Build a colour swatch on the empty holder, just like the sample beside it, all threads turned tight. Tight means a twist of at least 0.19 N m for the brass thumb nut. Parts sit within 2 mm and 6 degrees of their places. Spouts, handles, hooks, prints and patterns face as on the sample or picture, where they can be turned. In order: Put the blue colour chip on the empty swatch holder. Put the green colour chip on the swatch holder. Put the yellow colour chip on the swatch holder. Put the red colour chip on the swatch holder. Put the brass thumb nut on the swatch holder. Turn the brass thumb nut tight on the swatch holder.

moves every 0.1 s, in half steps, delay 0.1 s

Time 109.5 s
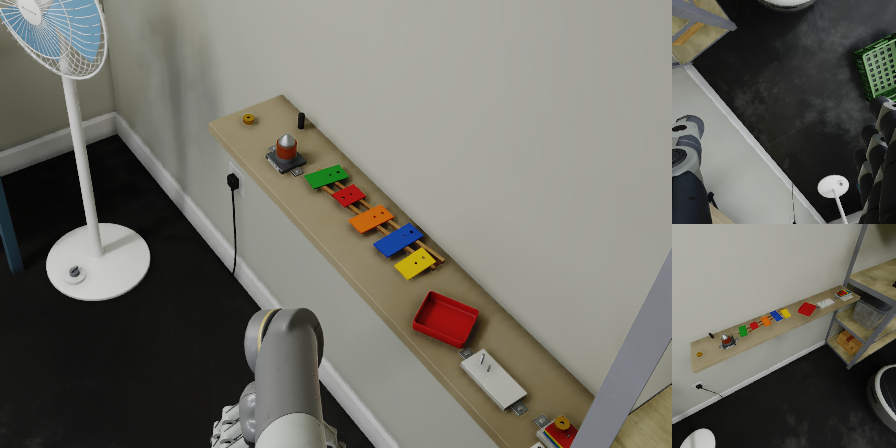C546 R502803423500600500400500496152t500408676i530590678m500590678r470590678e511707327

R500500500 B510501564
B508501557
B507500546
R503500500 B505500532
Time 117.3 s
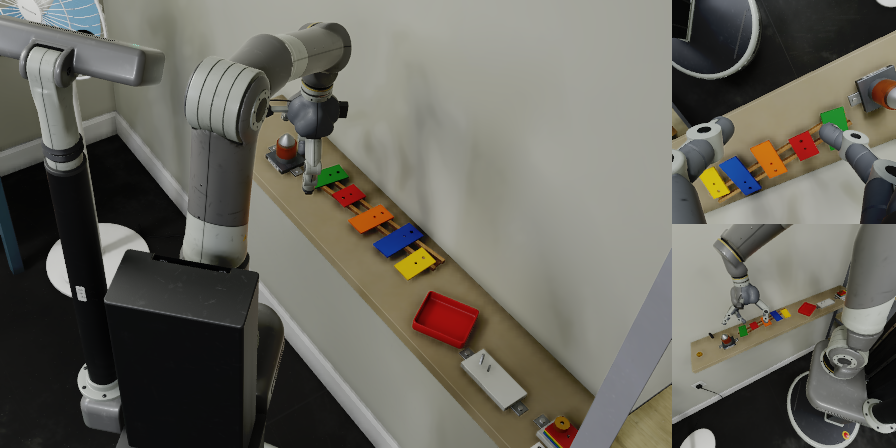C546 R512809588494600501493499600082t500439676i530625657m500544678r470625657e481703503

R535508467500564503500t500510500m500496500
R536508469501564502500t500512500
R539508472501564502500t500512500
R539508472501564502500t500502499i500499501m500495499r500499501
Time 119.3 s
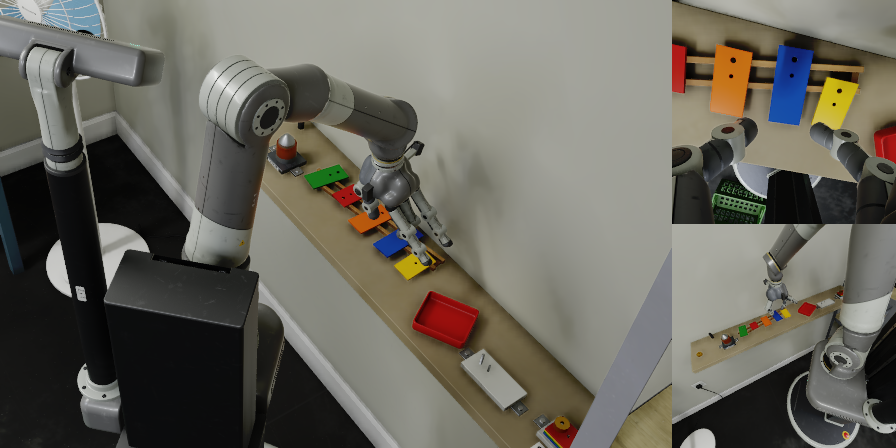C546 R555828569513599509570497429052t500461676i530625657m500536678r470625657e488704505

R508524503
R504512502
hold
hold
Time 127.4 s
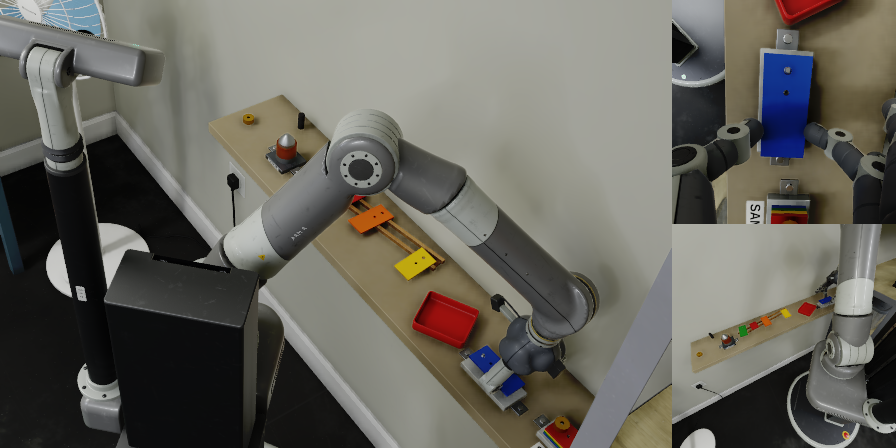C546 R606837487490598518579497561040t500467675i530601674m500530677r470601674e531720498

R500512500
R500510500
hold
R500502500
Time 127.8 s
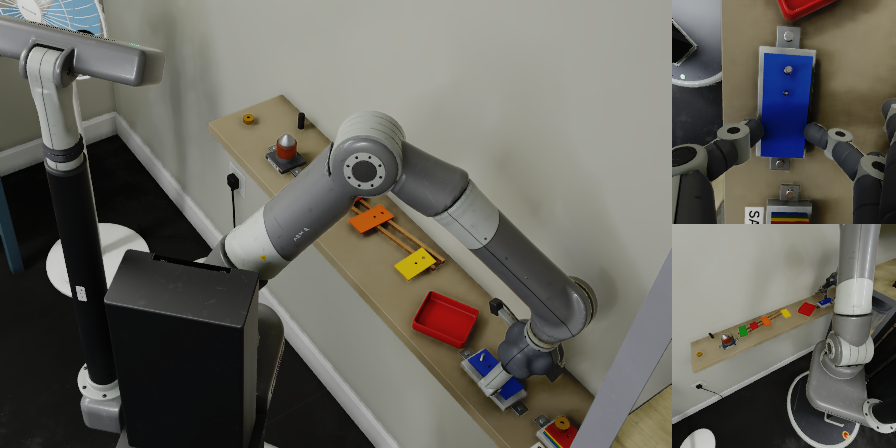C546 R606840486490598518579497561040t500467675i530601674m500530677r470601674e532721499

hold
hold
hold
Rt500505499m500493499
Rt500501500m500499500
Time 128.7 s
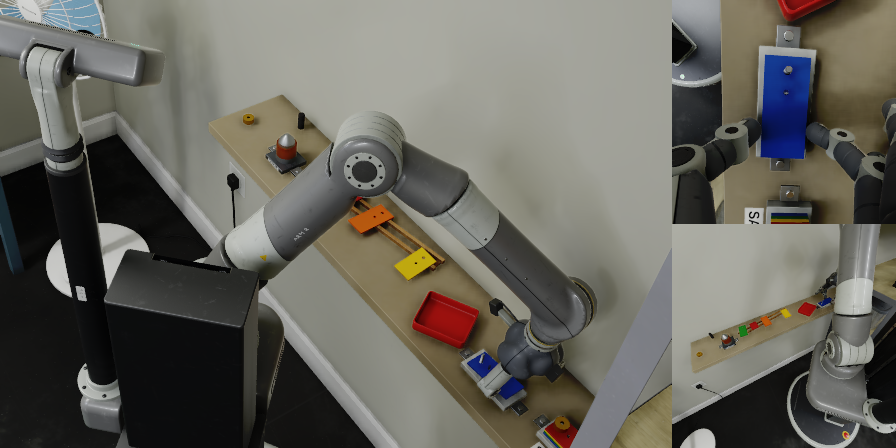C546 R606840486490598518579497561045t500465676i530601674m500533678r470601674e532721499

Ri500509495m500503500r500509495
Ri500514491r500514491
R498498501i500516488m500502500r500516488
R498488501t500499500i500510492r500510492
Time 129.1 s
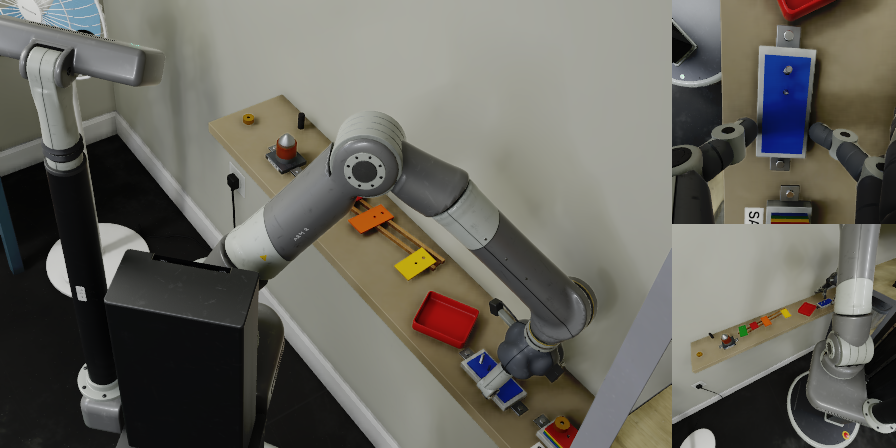C546 R606840486490598518579497561051t500462676i530610669m500536678r470610669e532721499

R499478498
R497478497
R495484497
R492490494i500506495r500506495
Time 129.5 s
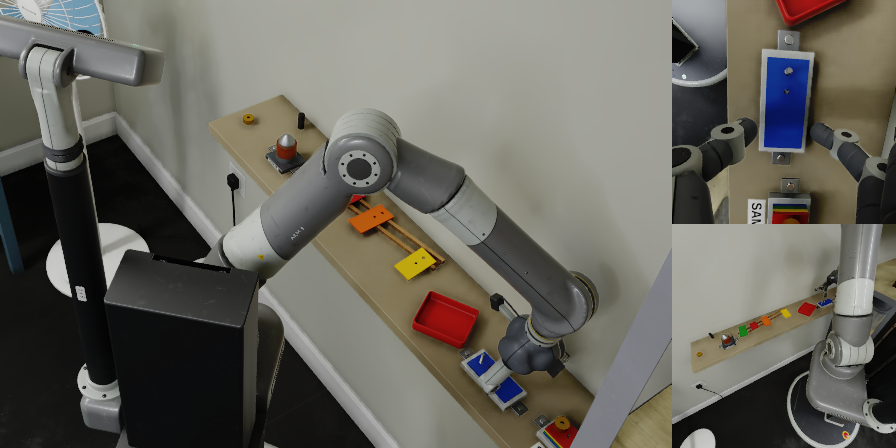C546 R606836486490598518579497561052t500461676i530615665m500537678r470615665e530719498

R491494492
R492498494
Ri500505496r500505496
Ri500505496r500505496
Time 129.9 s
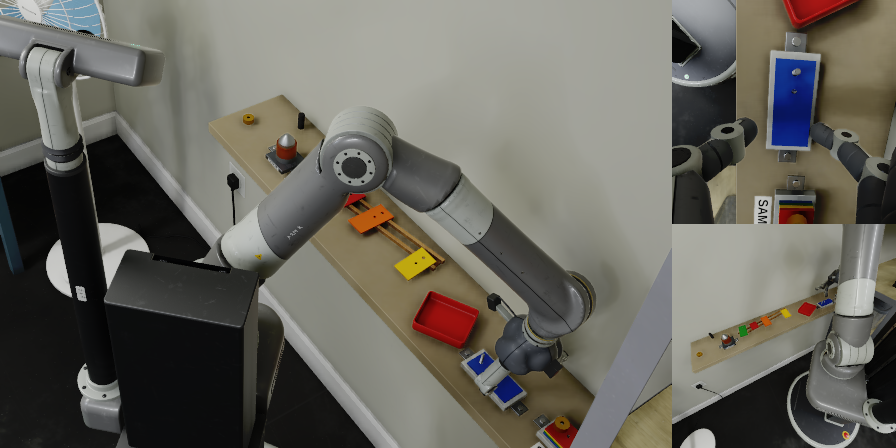C546 R604835485490598518579497561052t500461676i530617663m500537678r470617663e529718498

Ri500505496r500505496
Rt500499500i500503497r500503497
Rt500492503i500498501m500508502r500498501
Rt500474505i500490507m500524504r500490507
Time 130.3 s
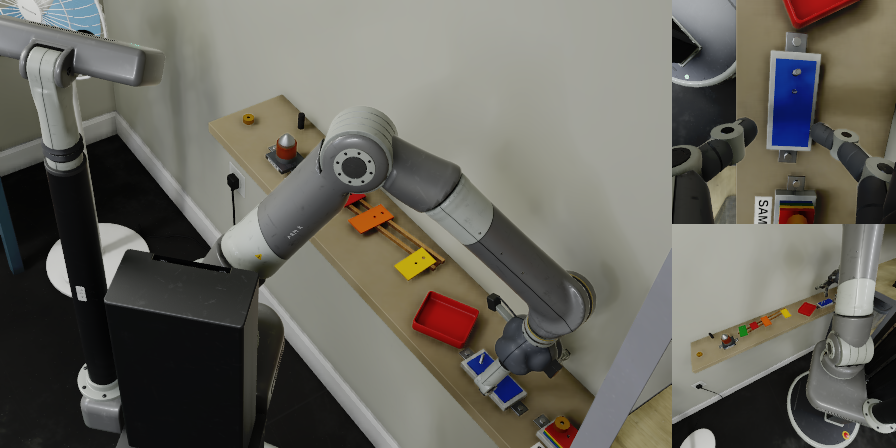C546 R604835485490598518579497561053t500461676i530621661m500537678r470621661e529718498

Rt500458503i500480512m500542502r500480512
Rt500455498i500477512m500542498r500477512
Rt500470496m500525497
Rt500484495i500491503m500514496r500491503
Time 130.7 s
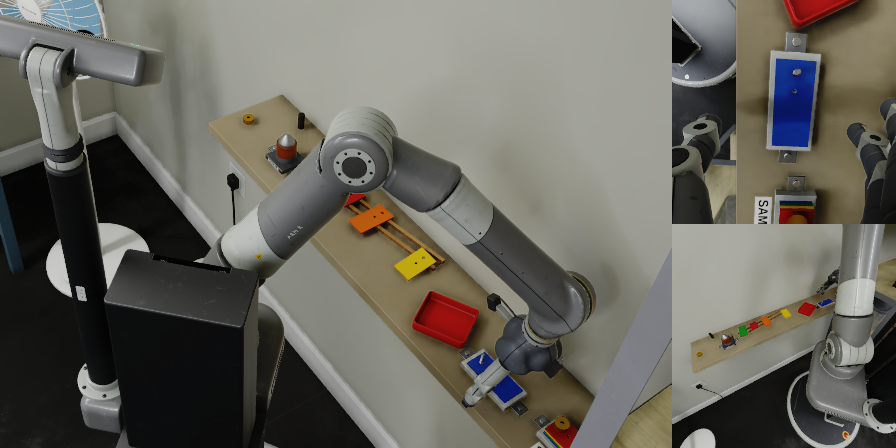C546 R604835485490598518579497561141t500418680i530596676m500582681r470596676e529718498

Rm500506498r500497501
Rt500496498
R500498500
R500484500m500501500
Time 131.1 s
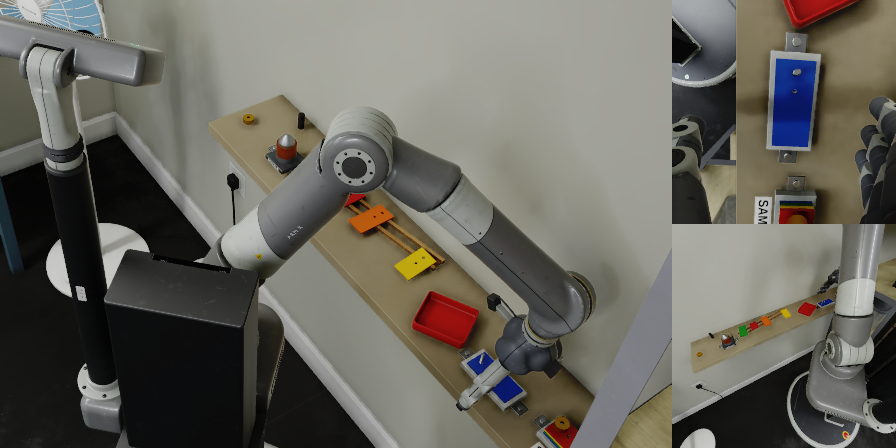C546 R604835485490598518579497561152t500408676i530590678m500590678r470591678e529718498

R500470500t500504500i500495500m500496500r500495500
R498470504t500512500i500487500m500488500r500487500
R493476511t500512500i500488500m500488500r500488500
R484484524t500510500i500489500m500489500r500489500
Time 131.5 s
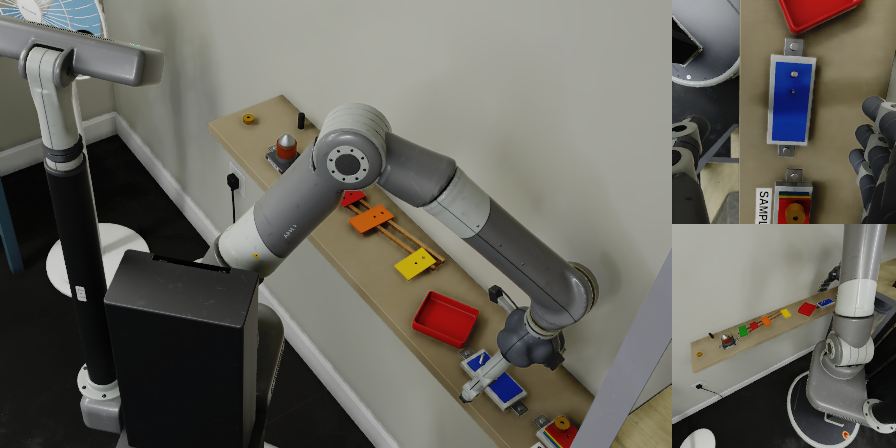C546 R604830485490598518579497561148t500413676i530583678m500584679r470584678e526717498

R474488541497502500500t500508500i500490500m500489500r500489500
R461490562t500507500i500495500m500496500r500495500
R450492580496502498500t500506500i500495500m500496500r500495500
R444496588t500499500i500499500m500500499r500499500
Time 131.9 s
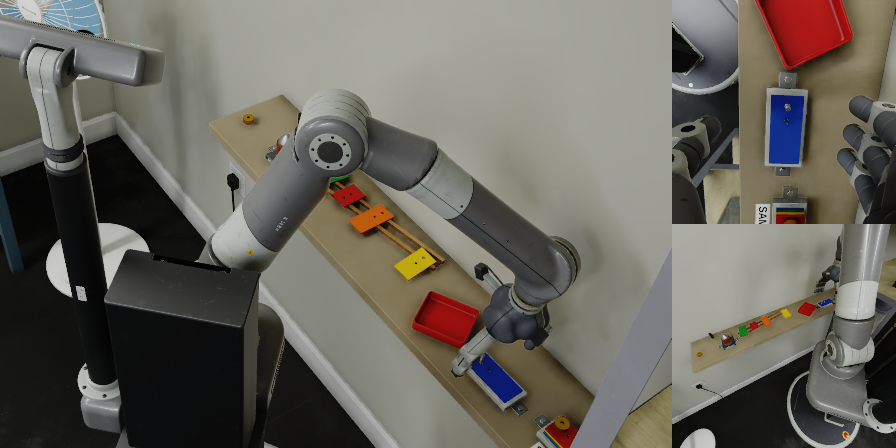C546 R597827497491598516580497560123t500425677i530570678m500571679r470571678e519713500

R442496592497502497500t500499500i500496500m500497500r500496500
R442498592497504497500t500503499i500499500m500498500r500499500
R440498593497504500500t500503499m500499500
R442500595497502500500t500504500i500498500m500497500r500498500
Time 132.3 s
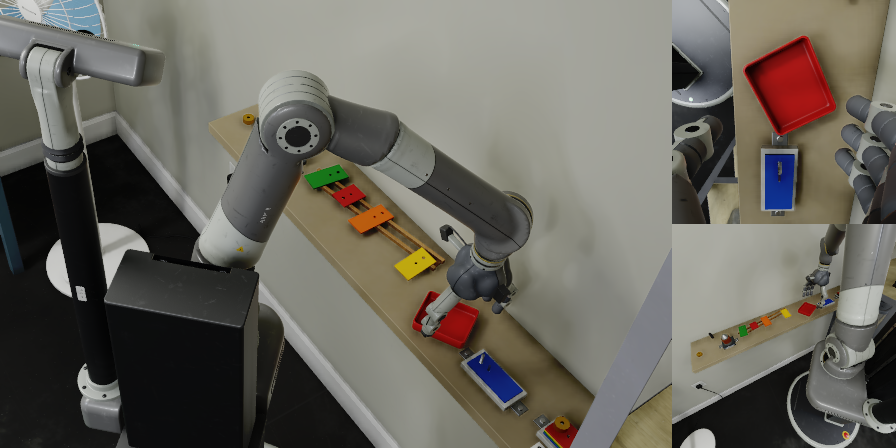C546 R586826515494599514581497558120t500426677i530568678m500569678r470568678e505708502

R443500593496502498500t500502500i500501500m500499500r500499500
R440500593t500503500i500499500m500499500r500498500
R440500593499502498500t500501500i500501500m500501500r500501500
R442500592496502498500
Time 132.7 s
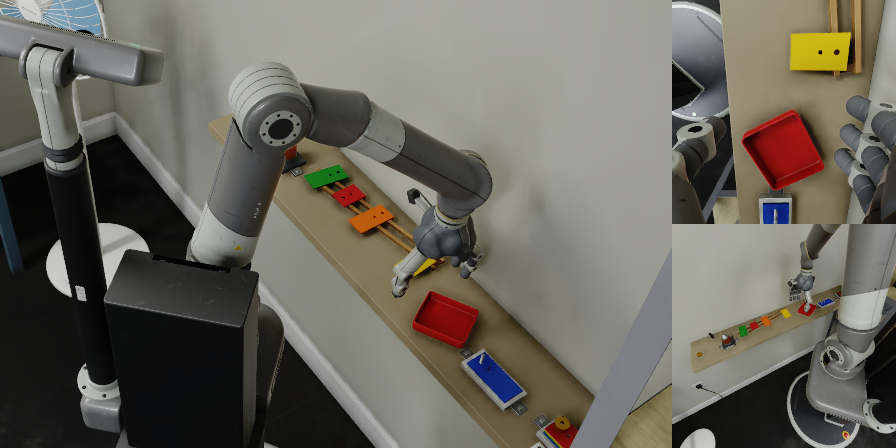C546 R571826538495599511583498556115t500430676i530567678m500568678r470567678e496705503

R443500593496502498500
R443500593499504498500
R442500592499504498500
R440498593497502500500
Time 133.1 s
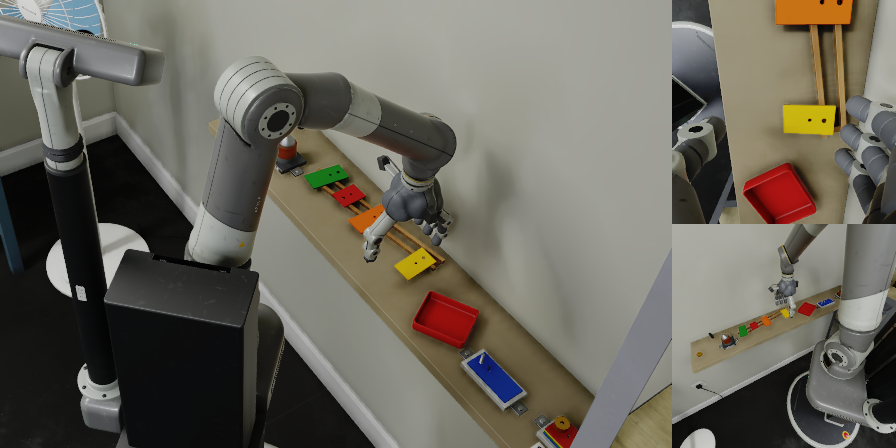C546 R559826559497600508584498554115t500430676i530568678m500568678r470568678e492705505

R442500595496502498500
R442500595497502497500
R442500592499502498500
R442500592499502498500
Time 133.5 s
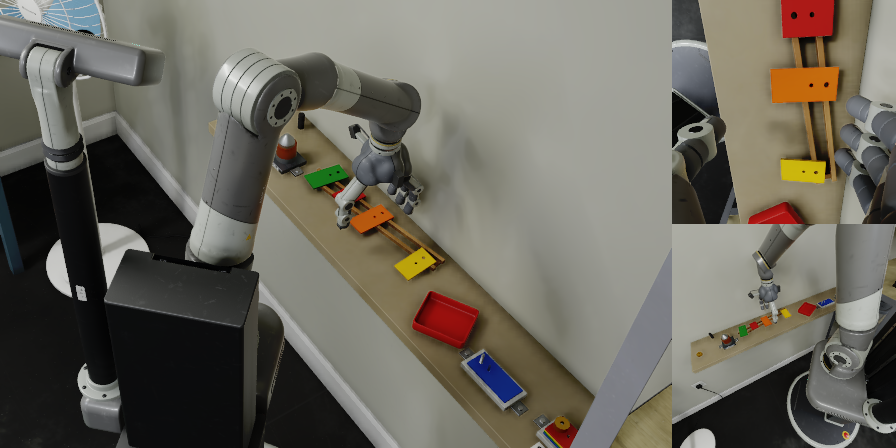C546 R545826580499600505585498553115t500430676i530568678m500568678r470568678e491706511

R443502593497502500500
R442504595497502500500
R443508591497504497500
R445512584e503520553
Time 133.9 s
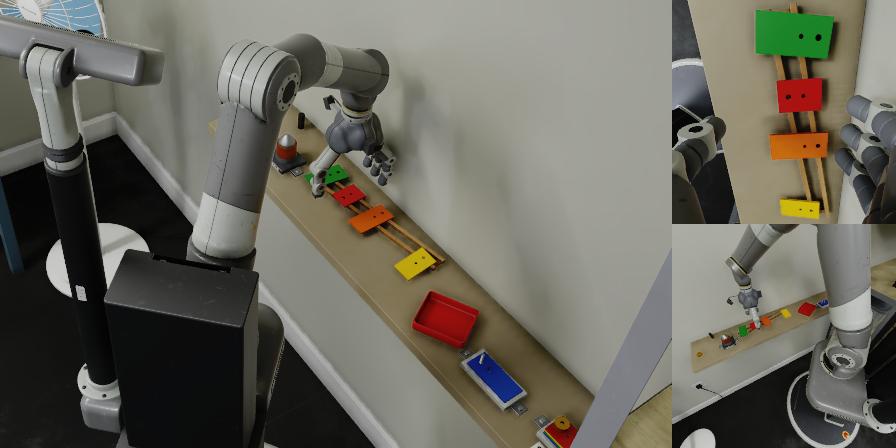C546 R533827601500600502586499551115t500430676i530568678m500568678r470568678e491709522

R452518576499502498500e506522550
R466524556e502522543
R477526538
R489524518
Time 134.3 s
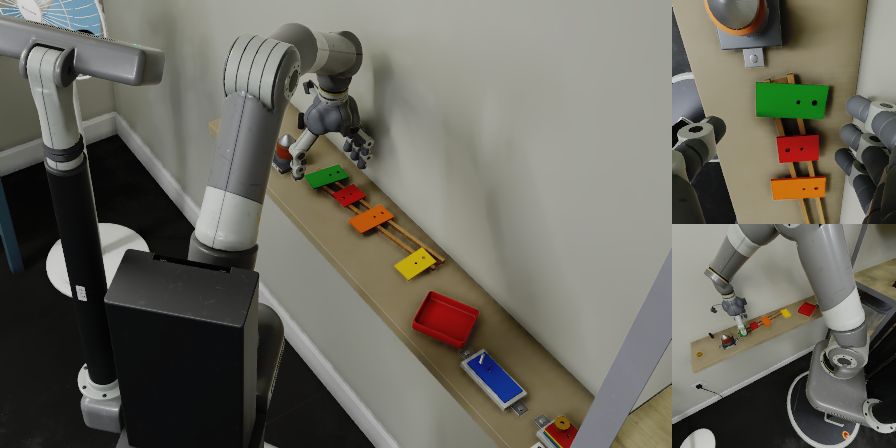C546 R523832616501600500587499550115t500430676i530568678m500568678r470568678e491714534

R497522505
R500514500
hold
R502500499500500500500
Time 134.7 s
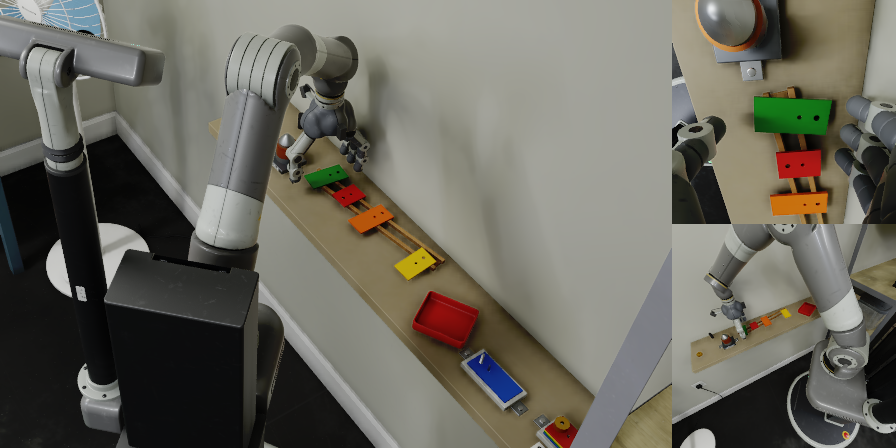C546 R522835617501600501587499550115t500430676i530568678m500568678r470568678e492716537

hold
hold
R500510500
R502518499
R503522500
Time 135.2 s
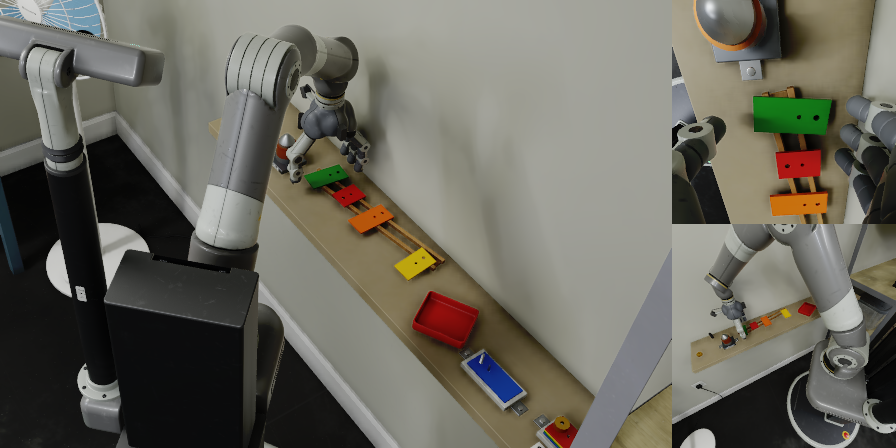C546 R522836617501600501587499550115t500430676i530568678m500568678r470568678e492716537

R502520499
R502518499
R500516500
R500514500
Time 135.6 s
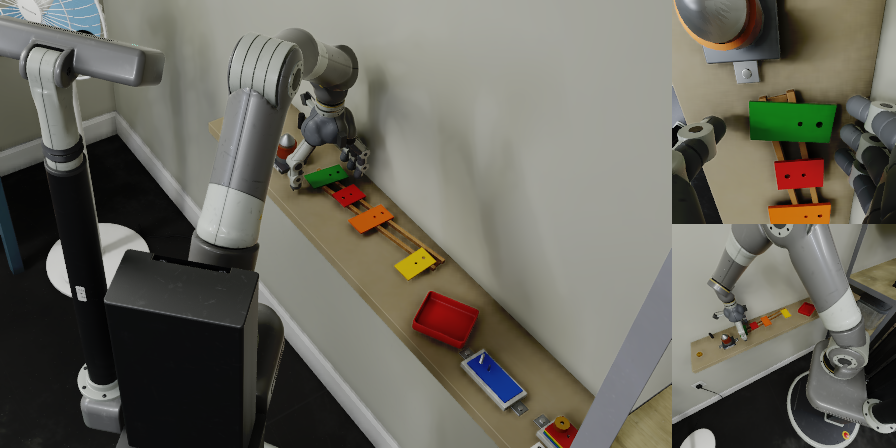C546 R523841617501600501587499550115t500430676i530568678m500568678r470568678e493717539

R500512500t500504500i500496500m500496500r500496500
R500506500500502500500t500512500i500488500m500488500r500488500
Ri500488500r500488500
Rt500509500i500488500m500488500r500488500
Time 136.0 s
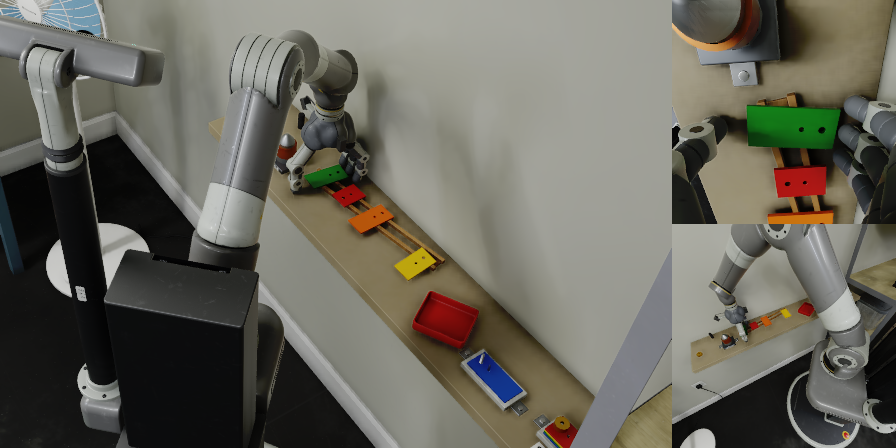C546 R523843617501600500587499549108t500433676i530563678m500564678r470563678e493718541

Rt500506500i500495500m500495500r500495500
Rt500506500i500495500m500495500r500495500
Rt500508500m500497500
Rt500499500
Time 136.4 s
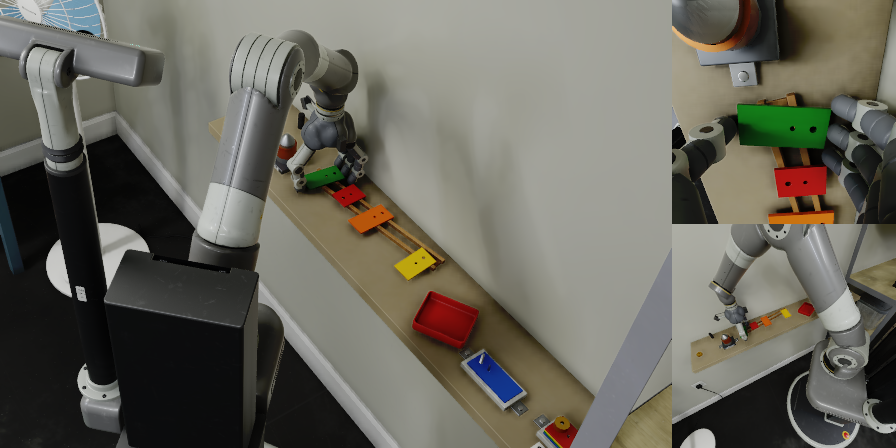C546 R523843617501600500587499549091t500440676i530553678m500554678r470553678e493718541

R500502500500498500500t500503500i500495500m500495500r500495500
Rt500507500i500493500m500493500r500494500
Ri500494500
Rt500510500i500493500m500492500r500494500
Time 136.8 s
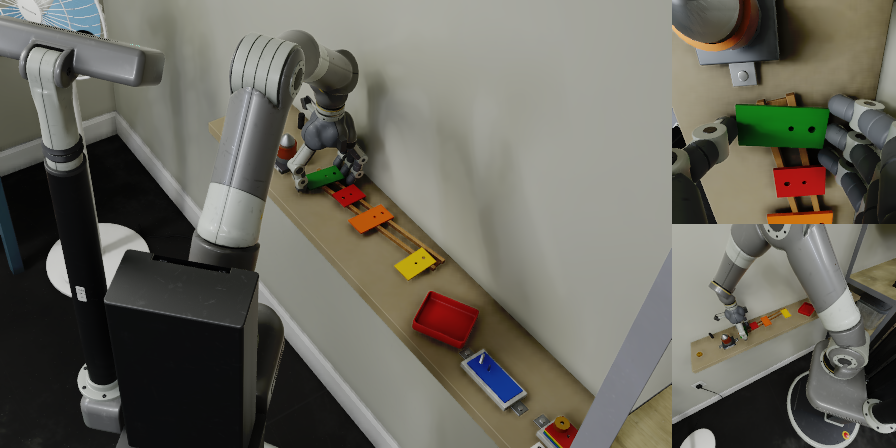C546 R523843617501600500587499550085t500443676i530550678m500551678r470548678e493718541

Rt500510499i500493499
R499500498i500492499
R499490498t500509499
R500476500t500506500i500494500r500500499
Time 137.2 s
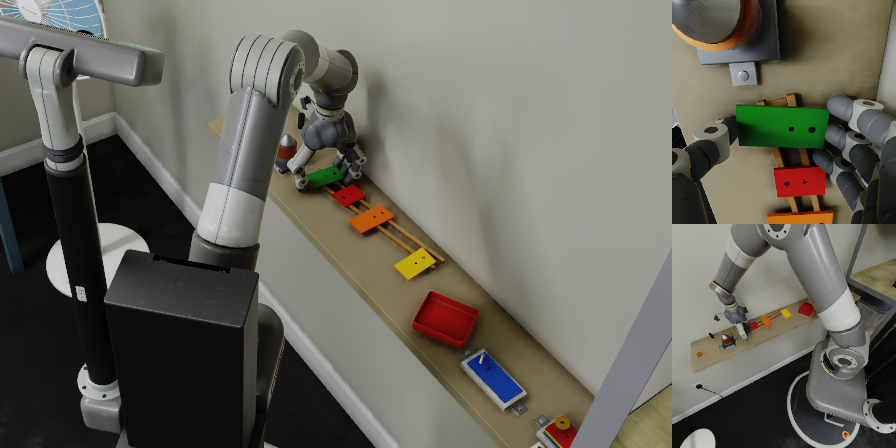C546 R523843617501600500587499550084t500444676i530550678m500551678r470543678e493718541

R503462497500498500500t500504500i500495500m500494499r500501500
R507456489500492500500t500503500i500496500m500495499r500502500
R517450477500484500500t500503500r500502500
R527448461500478500500m500496500r500502500
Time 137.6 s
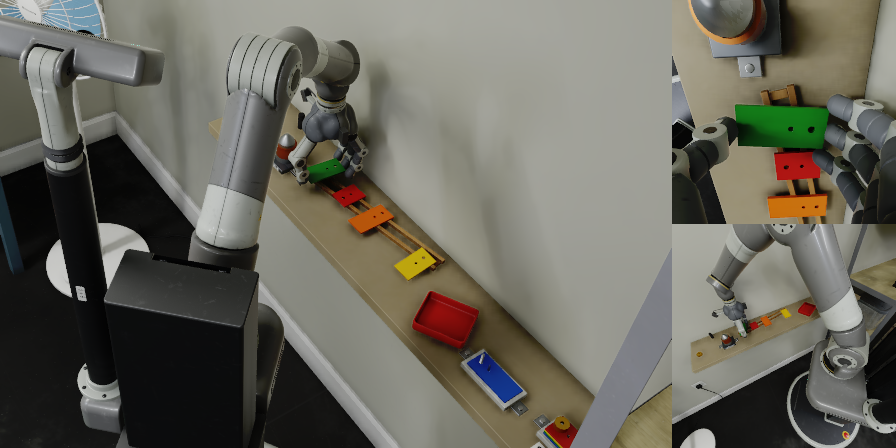C546 R523837616501600501586499551084t500443676i530549678m500550678r470543678e492716536

R540454442500474500500t500505500r500501500
R550464429500468500500t500506500i500496500m500495500
R557474419498466501500t500507500i500495500r500499500
R559484415497466500500
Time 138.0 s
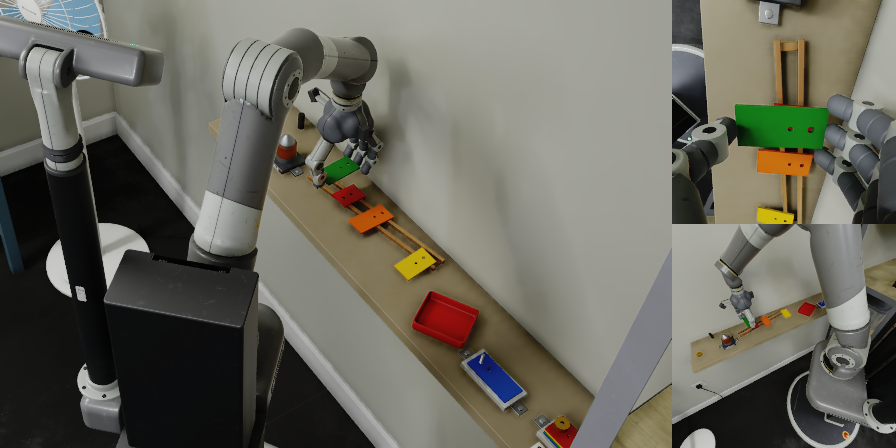C546 R532826604501600502573498568085t500442676i530549678m500550678r470544678e492710525

R561492414497466500500
R561494414500466500500t500506500
R561498414500466500500
R559500412497464500500i500496500
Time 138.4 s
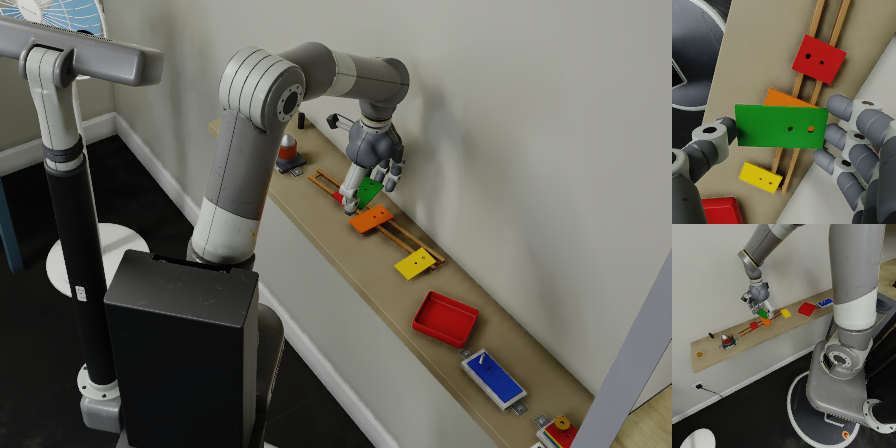C546 R545823585501600502552498585084t500443676i530549678m500550678r470544678e493707514

R561500414497464500500
R561500414499466498500t500505500
R561500414499466498500
R561498414499466498500
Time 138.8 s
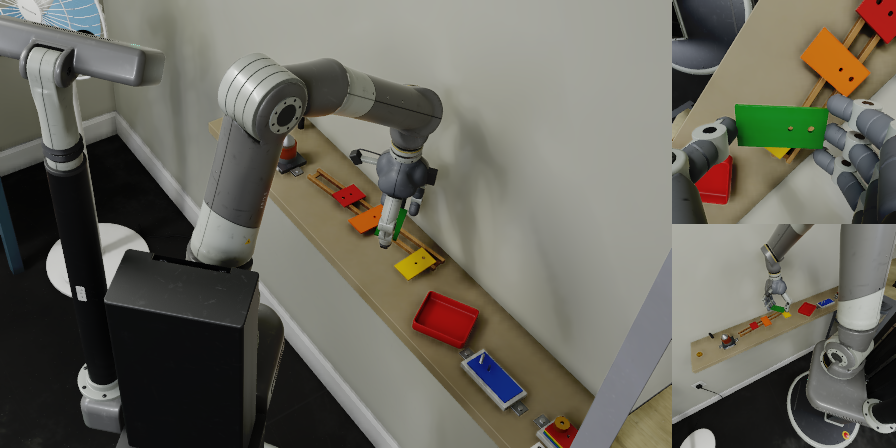C546 R558823565500600502527498596084t500442676i530549678m500550678r470544678e493706508

R561500414498466501500
R561500411498464501500
R559500412499464498500
R559500415499466498500
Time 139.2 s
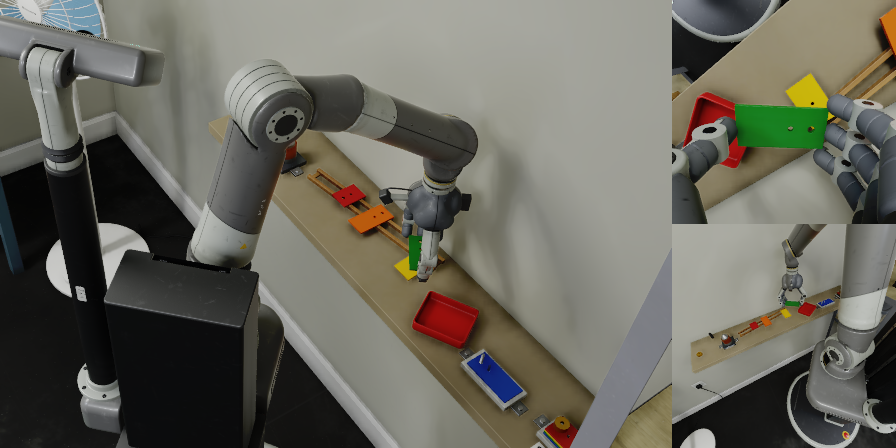C546 R572823546499600502500498600084t500442676i530549678m500550678r470544678e496706504

R561500414499466498500
R562500413499466498500
R561500414499464498500
R561500414499464498500
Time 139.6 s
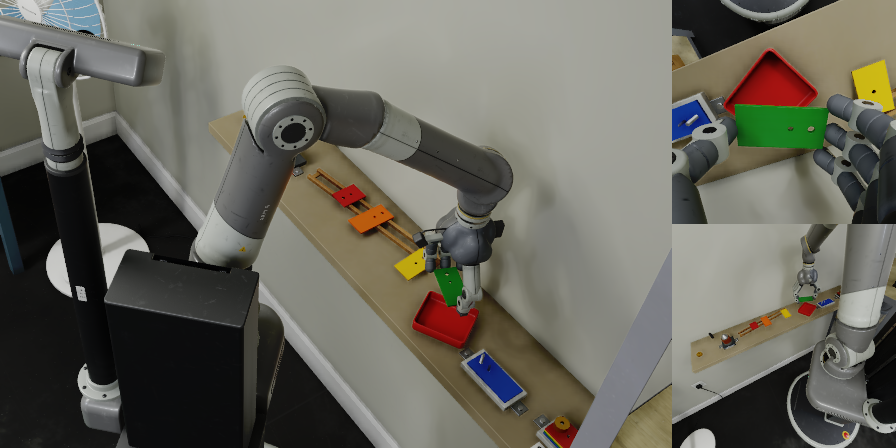C546 R585823526500600501474498597084t500442676i530549678m500550678r470544678e502707502

R559504415500466500500
R556504418500468500500
R550506429499474498500
R540506442499480498500
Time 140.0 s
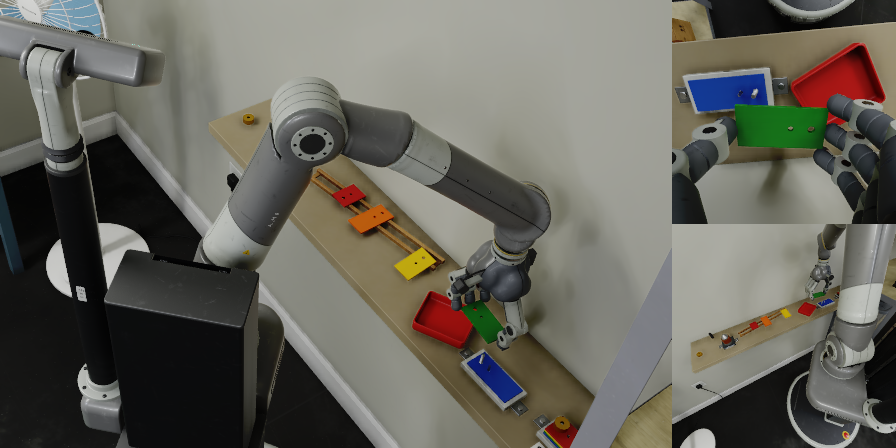C546 R597824509499600502452498588084t500442676i530549678m500550678r470544678e511710500

R529510460499488498500
R521512472499494498500
R511514485
R503514495
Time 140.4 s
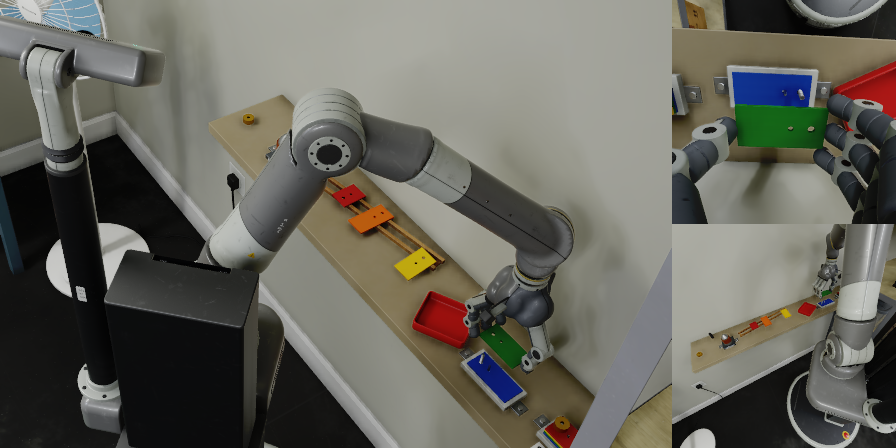C546 R605826497499600501440498580084t500442676i530549678m500550678r470544678e518712499

R497510500
R498504501
hold
hold
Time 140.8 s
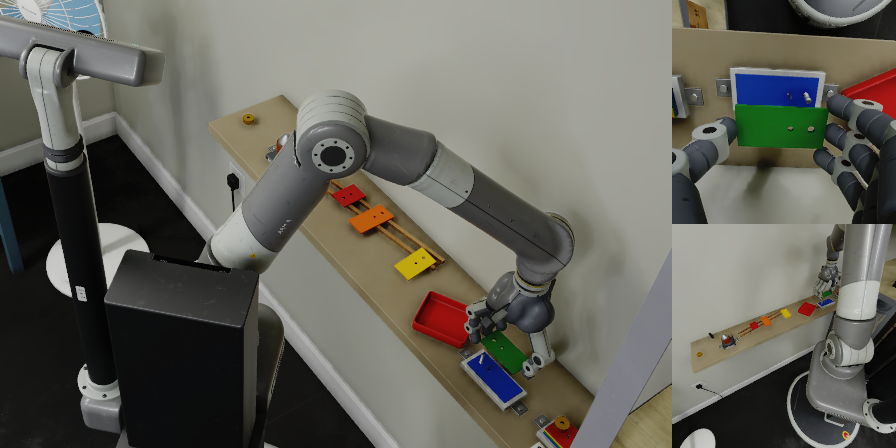C546 R606828496500600501440499580084t500442676i530549678m500550678r470544678e519713499

R496502498
R492506494
R488512492
R487516490
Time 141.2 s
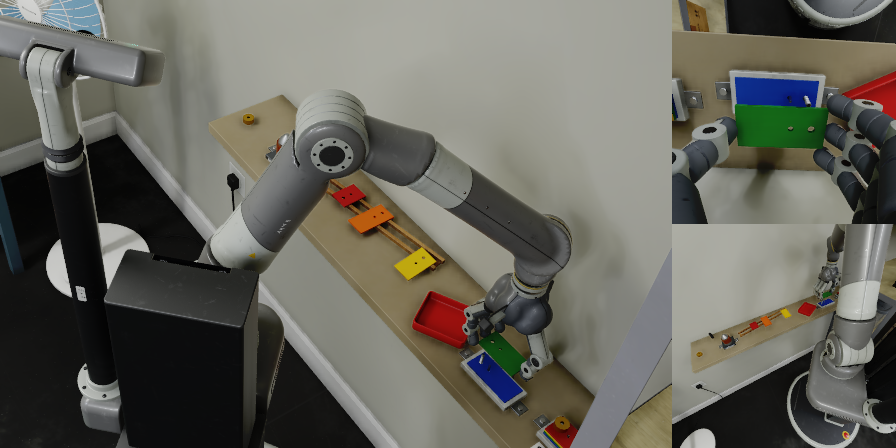C546 R605829496500600501440499580084t500442676i530549678m500550678r470544678e518713499

R487520490
R489522493
R495518497
R499512498
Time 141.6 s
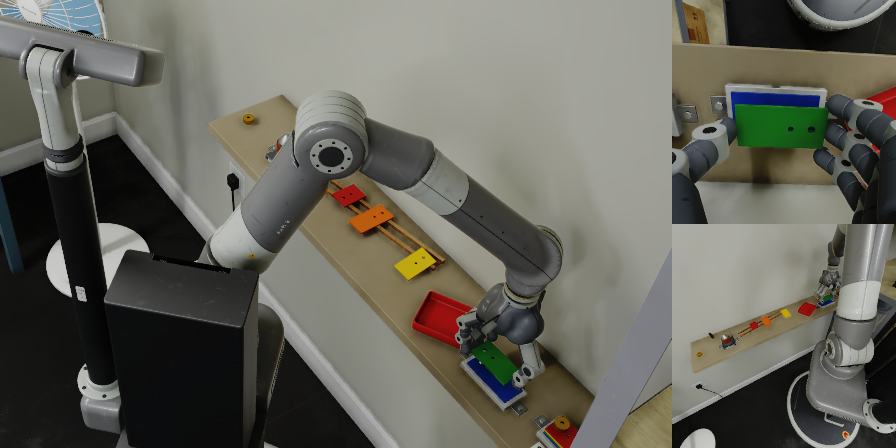C546 R602834494500600501440499580084t500442676i530549678m500550678r470544678e518712498

R500508500
R500508500
R500512500
R500514500
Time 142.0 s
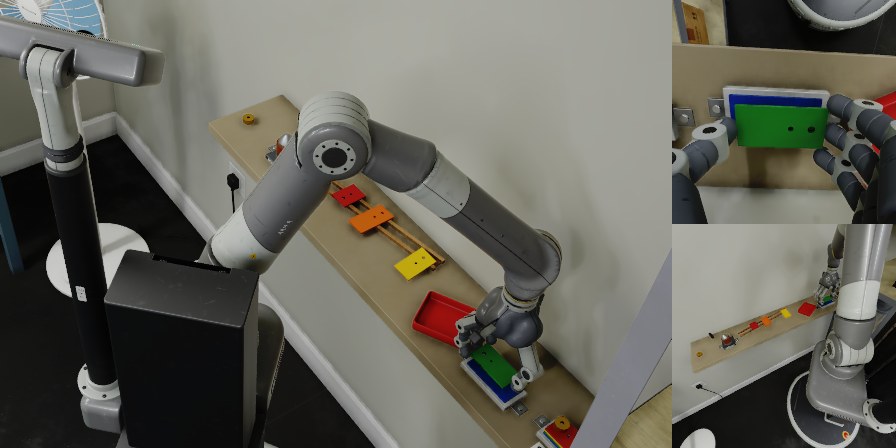C546 R602836494500600501440499580084t500442676i530549678m500550678r470544678e519713498

R498514501497500500500
R498512501495500497500
R498508501495500494500
R500504500496500495500
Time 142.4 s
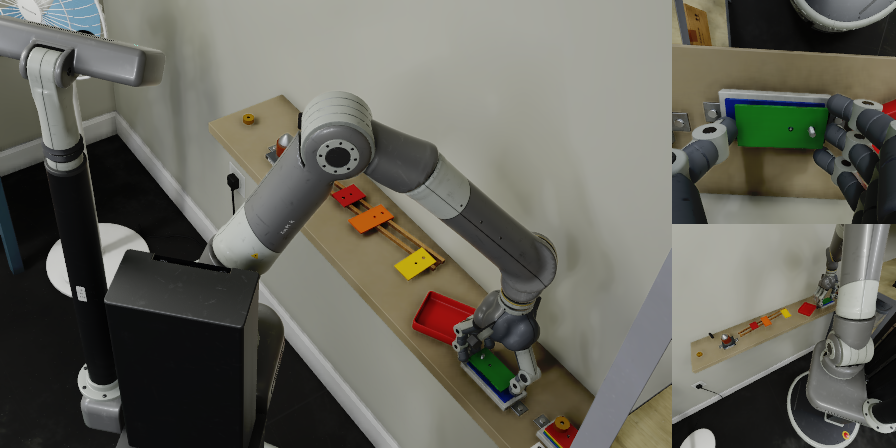C546 R602839494501600498440502580084t500442676i530549678m500550678r470544678e520714499

hold
hold
hold
Ri500497499m500497500
R500500500500502500500t500501500i500499500m500499500
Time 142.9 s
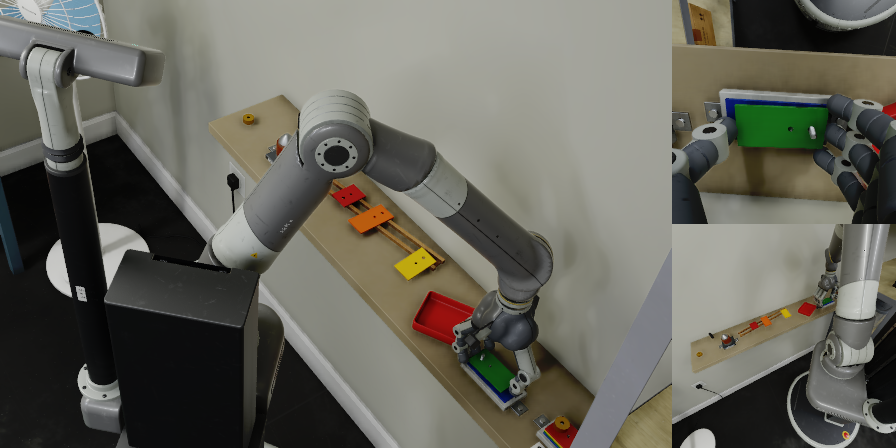C546 R602839494502600497440504580084t500442676i530549678m500550678r470544678e520713500

Rt500499500i500501500m500501500r500501500
Rt500498500i500502500m500502500r500503500
R498500501500498500500t500497500i500503500m500503500r500504500
Rt500495500i500504500m500504500r500505500
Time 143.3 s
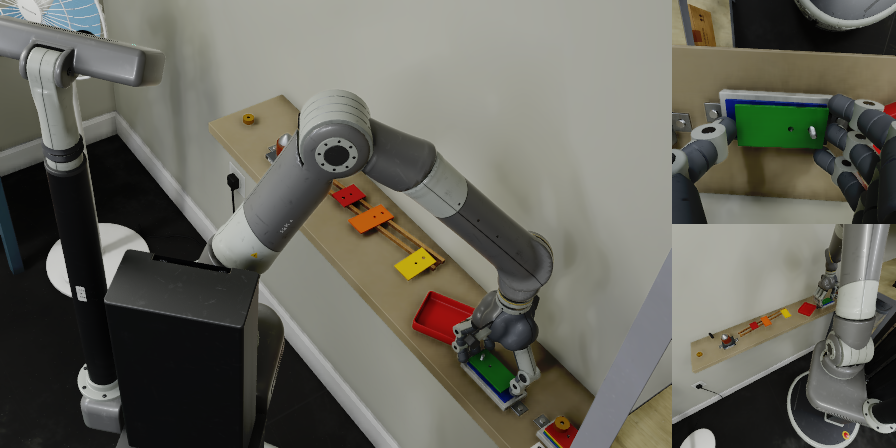C546 R602839494502600497441504581087t500441676i530551678m500552678r470545678e520713500

Ri500507500m500506500r500512500
Rt500499500r500511500
Rt500501500
R500498500t500502500
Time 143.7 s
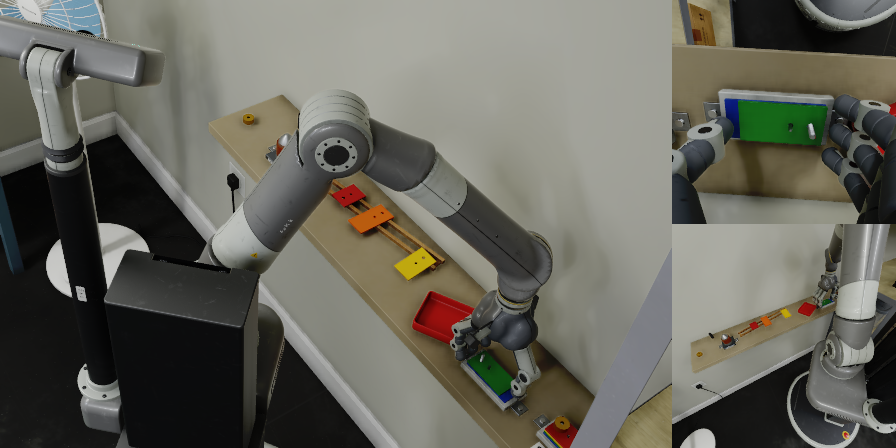C546 R602839494502600497440504580096t500437676i530556678m500556678r470553678e520713500

R500488500
R500478500
R500476500
R500482500
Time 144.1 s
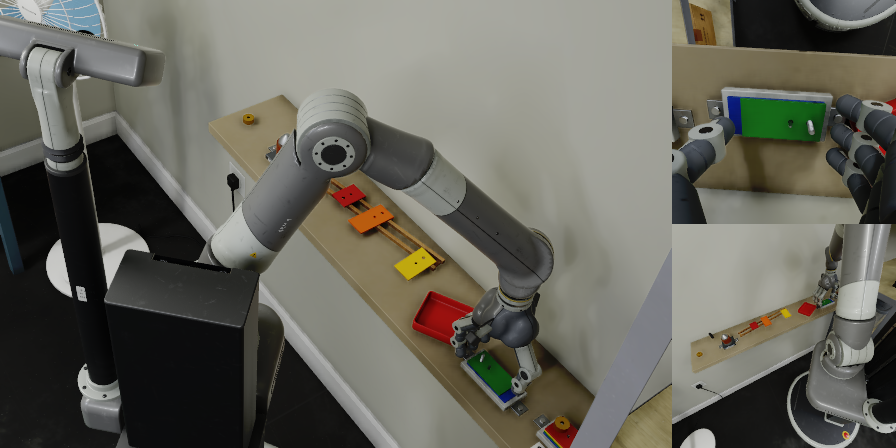C546 R602838494502600497440504580096t500439676i530558678m500558678r470558678e518713500

R500490500
R500496500
hold
hold
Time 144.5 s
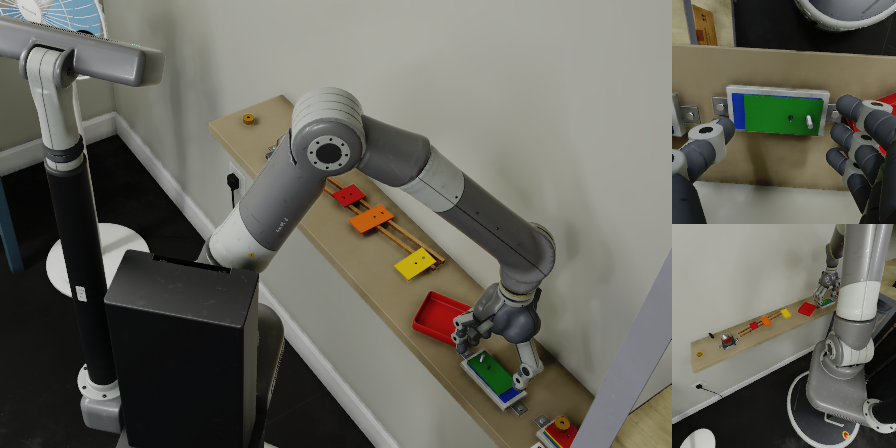C546 R602834494502600497440504580096t500439676i530558678m500558678r470558678e517712499

Ri500501500m500501500r500501500
Rt500495502i500510500m500505501r500509501
Rt500485503i500529498m500516502r500529498
Rt500476502i500543493m500525501r500543493
Rt500474499i500551481m500525499r500551481
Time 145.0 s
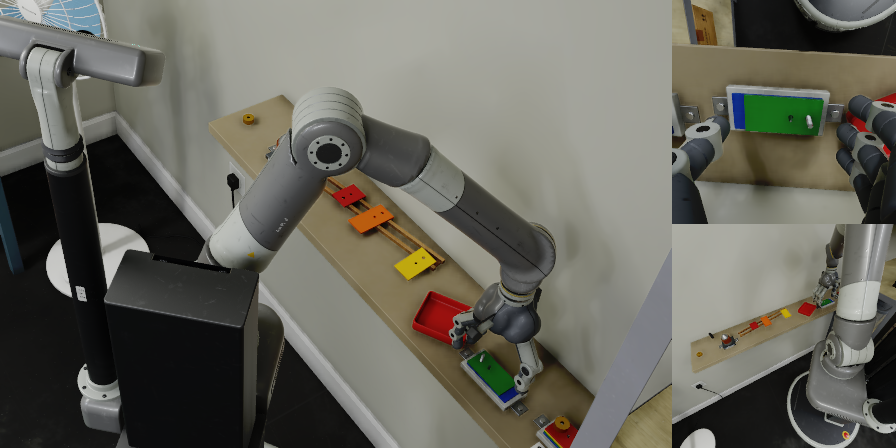C546 R602834494502600497440504580116t500430678i530578678m500569680r470577678e517712499

Rt500483498i500532485m500516498r500533485
Rt500491497i500518488r500518488
Ri500509493r500509493
Rr500506495
